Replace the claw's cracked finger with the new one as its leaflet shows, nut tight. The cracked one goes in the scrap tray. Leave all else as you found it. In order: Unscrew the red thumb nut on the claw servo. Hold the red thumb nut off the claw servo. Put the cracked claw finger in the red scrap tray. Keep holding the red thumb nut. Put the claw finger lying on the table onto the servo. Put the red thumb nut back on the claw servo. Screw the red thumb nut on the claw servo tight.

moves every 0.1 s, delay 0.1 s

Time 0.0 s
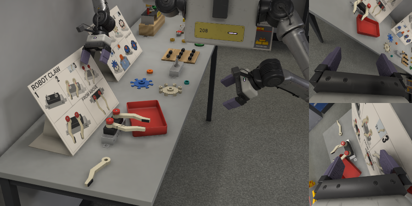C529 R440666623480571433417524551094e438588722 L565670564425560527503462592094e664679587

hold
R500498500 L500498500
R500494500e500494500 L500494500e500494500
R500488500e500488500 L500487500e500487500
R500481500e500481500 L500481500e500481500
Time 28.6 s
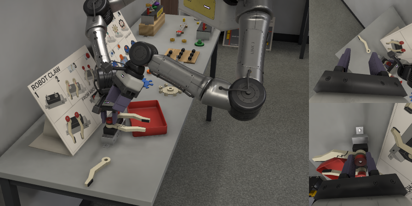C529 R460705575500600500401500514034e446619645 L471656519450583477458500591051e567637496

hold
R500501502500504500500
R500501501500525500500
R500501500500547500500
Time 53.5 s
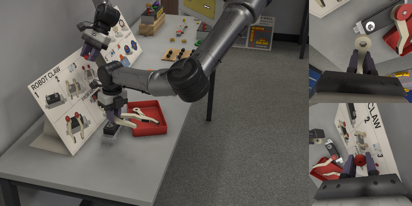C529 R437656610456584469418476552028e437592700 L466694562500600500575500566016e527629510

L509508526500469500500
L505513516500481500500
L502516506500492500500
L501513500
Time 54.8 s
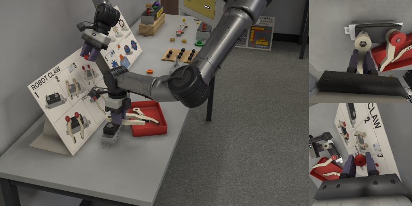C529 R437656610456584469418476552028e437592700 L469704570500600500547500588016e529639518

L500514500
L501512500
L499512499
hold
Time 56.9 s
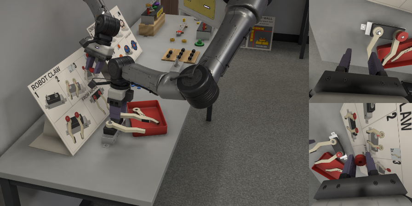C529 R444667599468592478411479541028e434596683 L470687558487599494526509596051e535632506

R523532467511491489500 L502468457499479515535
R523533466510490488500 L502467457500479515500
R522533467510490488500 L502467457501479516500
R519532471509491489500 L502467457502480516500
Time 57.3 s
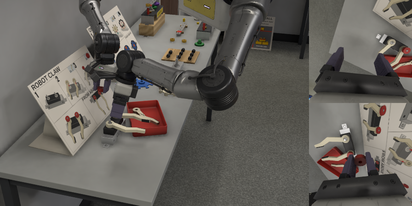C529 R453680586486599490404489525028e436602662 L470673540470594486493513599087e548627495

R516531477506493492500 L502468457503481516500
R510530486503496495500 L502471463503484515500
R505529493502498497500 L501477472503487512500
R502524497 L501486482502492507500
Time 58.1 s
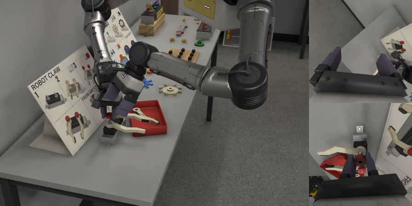C529 R460700575500600500401500514028e444615645 L472656519450583477458500591094e565621487

hold
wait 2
R500505501
R500510501
R501513501
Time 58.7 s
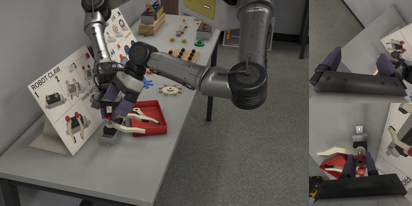C529 R460701575500600500401500514028e444616645 L472656519450583477458500591094e564621487

R500511500500504500500
R500507500500524500500
R500503500500547500500e503509504
R500502500500560500500
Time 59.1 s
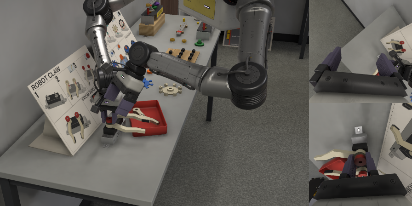C529 R460705575500600500404500526028e446619645 L472656519450583477458500591094e564621487

R500502500500562500500
R500502500500563500500
R499502500500563500500
R499502501500564500500e506514507
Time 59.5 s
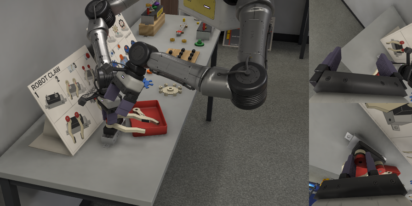C529 R460705575500600500457500590028e448624648 L472657519450584477458500591094e564621487

R499502501500563500500
R499502501500563500500
R499502501500563500500
R499502501500563500500
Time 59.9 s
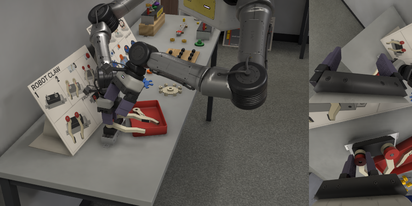C529 R460705575500600500543500590028e450630651 L472656519450583477458500591094e564621487

R499502502500563500500
R499502502500564500500e511516506
R500502502500563500500
R500502502500563500500
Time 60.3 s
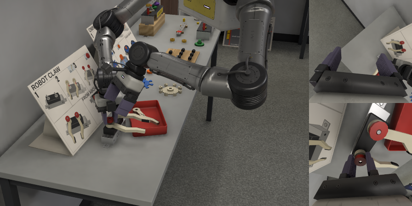C529 R460705575500600500597500524028e455637654 L472656518450583477458500591094e564621487

R500502502500563500500
R500502502500563500500e515517504
R500502502500563500500
R501502502500564500500
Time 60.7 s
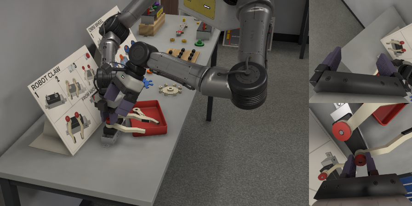C529 R460705575500600500580500440028e461644655 L472656518450583477458500591094e564621487

R501502502500563500500
R501502502500563500500e519517501
R501502501500563500500
R501502501500563500500
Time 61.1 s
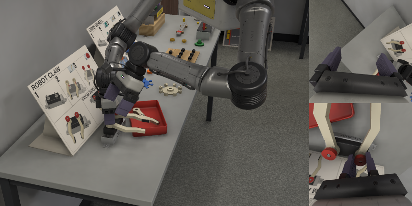C529 R460705575500600500504500400028e468651656 L472656519450583477458500591094e564621487

R501502501500563500500
R501502501500563500500e525515496
R501502501500559500500
R501502501500538500500
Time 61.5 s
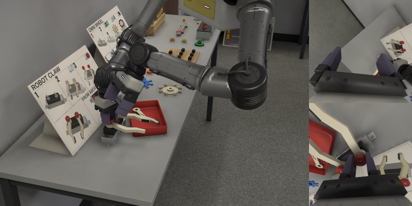C529 R460705575500600500425500434028e478658655 L472656519450583477458500591094e564621487

R501502501500516500500
hold
hold
R500502500500500500510
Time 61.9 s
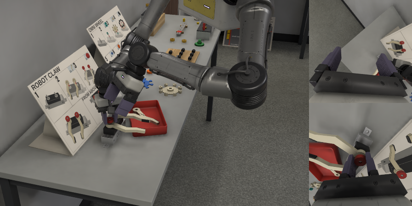C529 R460705575500600500407500462028e482660654 L472656519450583477458500591094e564621487

hold
hold
hold
hold
hold
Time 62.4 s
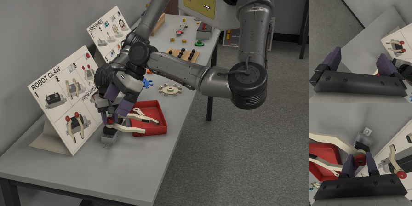C529 R460706575500600500407500463035e482660654 L472657519450583477458500591094e564621487

R500499500500496500500
R500499500500476500500
R500500500500453500500e478488506
R499500500500440500500
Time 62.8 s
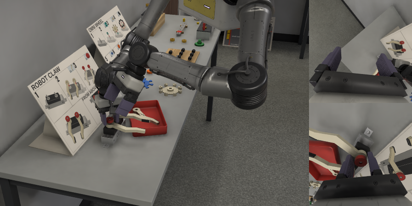C529 R460706575500600500413500451038e481659654 L472656519450584477458500591094e564621487

R499499500500438499500
R500499500500438499500
R500500500500437500500e476482502
R500500500500438500500
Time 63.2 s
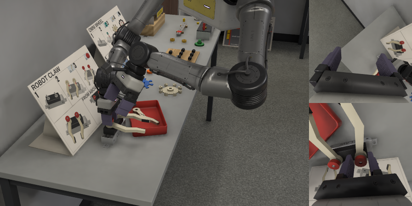C529 R460706575500600500481500402038e471653656 L472656519450583477458500591094e564621487

R499499500500438499500
R500500500500438499500
R500500500500438500500e481482497
R500500500500438500500
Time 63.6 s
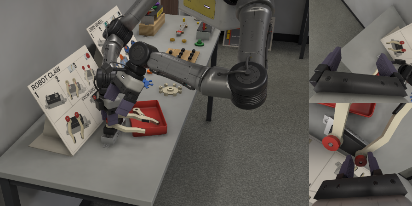C529 R460706575500600500564500423038e463646656 L472656519450583477458500591094e564621487

R499499500500438500500
R500499500500438500500
R500500499500438500500
R500500499500437500500e488481493
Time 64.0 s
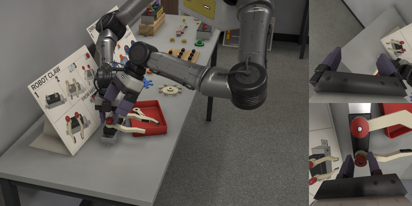C529 R460706575500600500600500500038e456639654 L472656519450583477458500591094e564622487

R500500499500438500500
R500499500500438500500
R501500500501438500500
R500499500500438500500
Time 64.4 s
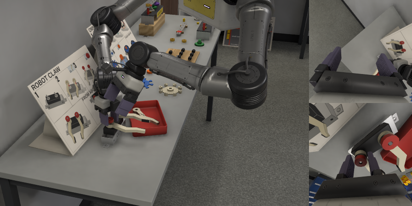C529 R460706575500600500563500578038e452632652 L472656519450583477458500591094e564621487

R500499499500438500500
R499500500500437500500e492483492
R500500500500438500500
R500499500500438500500
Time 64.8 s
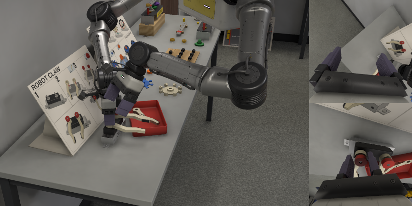C529 R460706575500600500479500598038e449626649 L472657519450583477458500591094e564621487

R500499500500438500500
R500500500500438500500
R500500500500441500462
R500500500500462500500
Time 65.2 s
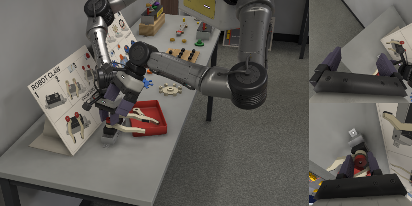C529 R460705575500600500411500546038e446620646 L472656519450583477458500591094e564621487

hold
R500500500
hold
hold
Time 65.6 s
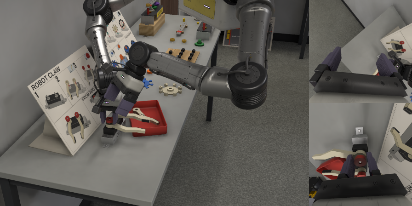C529 R460705575500600500401500514029e446618645 L472656519450583477458500591094e564621487

R500500500500504500500
R500500500500524500500e500502501
R500500500500547500500
R500500500500560500500
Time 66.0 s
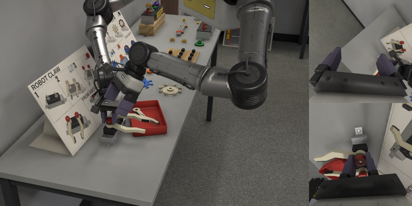C529 R460705575500600500404500527028e446619645 L472657519450584477458500591094e564621487

R500500500500562500500
R500500500500562500500
R500500500500562500500e505512506
R500500500500563499500
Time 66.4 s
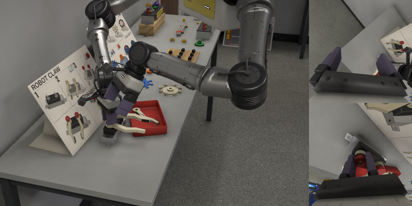C529 R460705575500600500457500590028e448624648 L472656519450583477458500591094e564621487

R500500500500562499500
R500500499500563500500
R500500499500563500500
R500500499500563500500e509514505
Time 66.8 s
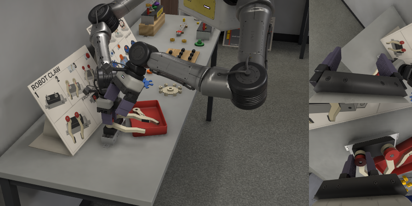C529 R460705575500600500543500590028e451630651 L472656519450584477458500591094e564621487

R500500499500562500500
R500501499500562500500
R500501499500562500500
R500501499500562500500
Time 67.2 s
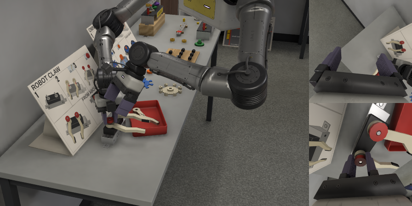C529 R460705575500600500597500523028e455637653 L472657519450584477458500591094e564621487

R500501499500562500500e513516504
R500501499500562500500
R500501499500563500500
R499501499500563500500
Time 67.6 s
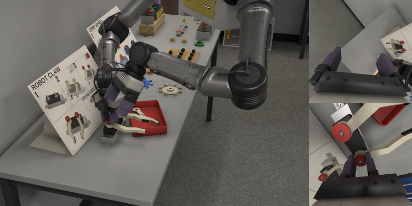C529 R460705575500600500580500440028e460644655 L472657519450584477458500591094e564621487

R499501499500562501500e517516501
R499501499500562501500
R499501499500562500500
R499501499500563500500
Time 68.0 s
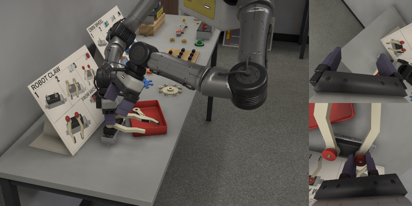C529 R460705575500600500504500400028e468651656 L472657519450584477458500591094e564621487

R499501500500562500500e523515497
R499501500500562500500
R499501500500558500500
R499501500500538500500
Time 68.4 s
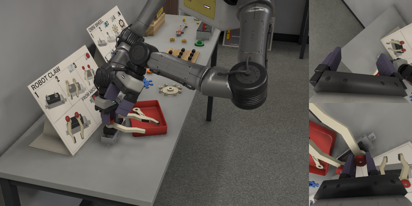C529 R460706575500600500425500434028e477657655 L472656519450583477458500591094e564621487

R499501500500515500500
hold
R500501500500500500500
hold
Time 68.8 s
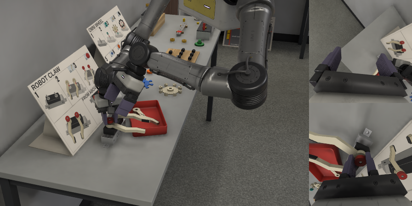C529 R460706575500600500407500463028e482660654 L472657519450584477458500591094e564621487

hold
R500501500500499500510
hold
hold
R500500500
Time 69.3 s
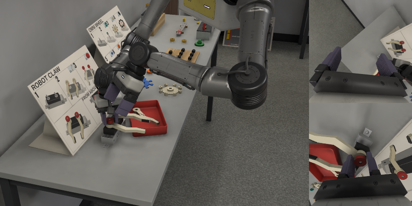C529 R460706575500600500407500463037e482660654 L472657519450583477458500591094e564621487

R500500500500495500500
R500499499500475500500e486493503
R500500499500453500500
R499499500500440500500
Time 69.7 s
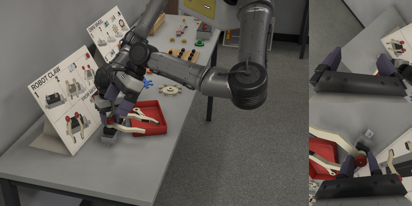C529 R460706575500600500418500443038e480659654 L472657519450584477458500591094e564621487

R500500500500438500500e474483504
R500500500500437500500
R499500501500438500500
R500500500500438500500
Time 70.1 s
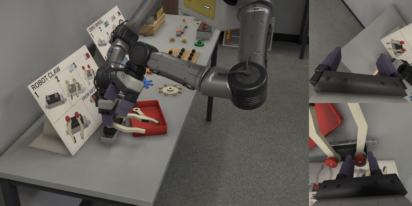C529 R460706575500600500492500400038e470652656 L472656519450583477458500591094e564621487

R501500500500438500500e480482499
R500499500500438500500
R499499500500438499500
R500500500501438499500
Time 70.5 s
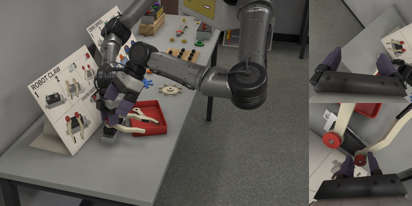C529 R460706575499600500572500431038e462645655 L472656519450583477458500591094e564621487

R500500500500438500500
R500499500500438500500e485481495
R500500500500438500500
R500500500500438500500
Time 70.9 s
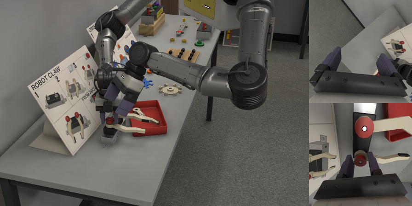C529 R460706575500600500599500512038e456638654 L472656519450583477458500591094e564621487

R500500500500438500500
R500499500500438500500
R500499499500437500500e490482492
R500500499500437500500
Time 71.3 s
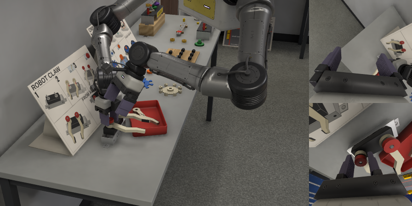C529 R460706575500600500554500584038e452632652 L472657519450583477458500591094e564621487

R500500500500438500500
R500500501500438500500
R500499500500438500500
R500499500500438500500
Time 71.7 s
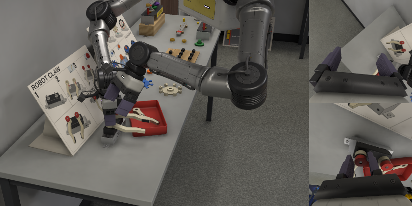C529 R460706575500600500469500595038e448626649 L472657519450583477458500591094e564621487

R500500500500438500500e495485490
R500500500500438500500
R499500500500442500462
R500500500500462500500
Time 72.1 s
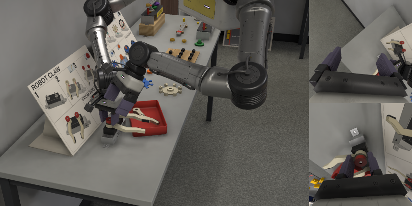C529 R460706575500600500407500537038e446620645 L472656519450583477458500591094e564621487

hold
R500500500500497500500
R500500500
hold
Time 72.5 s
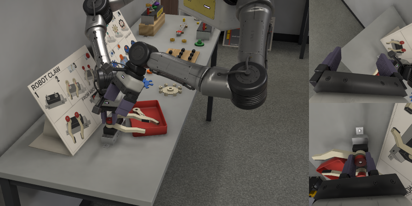C529 R460706575500600500401500514028e446618644 L472656519450583477458500591094e564621487

R500500500500505500500
R500500500500525500500
R500500500500547500500
R500500500500559500500e503510506
